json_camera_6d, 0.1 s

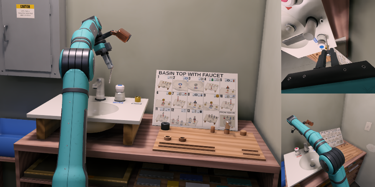R -154 -140 1676, 42 91 8, 25 -20 95, 14. Base. Camera 1328, 3 -98 -21
{"arm": {"position": [-0.154, -0.140, 1.676], "rotation": [-0.873, 0.375, 0.312, 0.254, -0.195, 0.947], "gripper": 0.014}, "base": [0.000, 0.000, 0.000]}

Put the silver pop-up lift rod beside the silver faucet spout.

{"arm": {"position": [-0.187, -0.122, 1.688], "rotation": [-0.806, 0.503, 0.312, 0.247, -0.193, 0.950], "gripper": 0.008}, "base": [0.000, 0.000, 0.000]}
